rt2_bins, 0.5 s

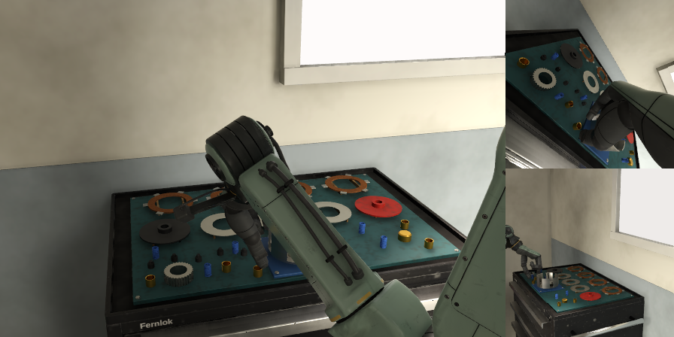R 509 99 49, -4 -31 -95, 99 -14 0, 13, tips 19 34 149, 21 78 150, 8 53 89, -13 48 80. Base. Camera -142 362 476, 87 -34 -37, -37 -93 0

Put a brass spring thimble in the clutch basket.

0 127 128 107 128 128 128 226 128 128 128 128 128 128 128 128 128 128 128 128 128 128 128
